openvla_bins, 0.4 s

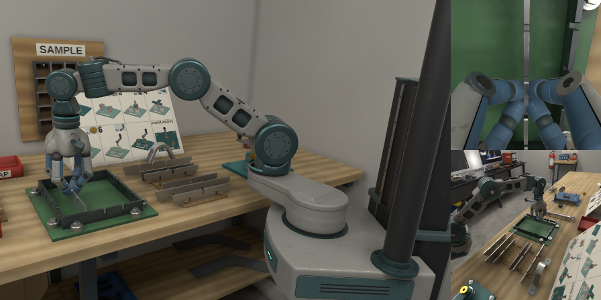R -395 95 933, -8 95 29, -99 -12 11, 5, tips 0 -12 156, 13 0 156, 0 12 156, -12 0 156. Base. Camera 440, 6 -95 -29

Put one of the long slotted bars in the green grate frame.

127 136 130 128 128 128 0 128 128 128 128 128 128 128 128 128 128 128 128 128 128 128
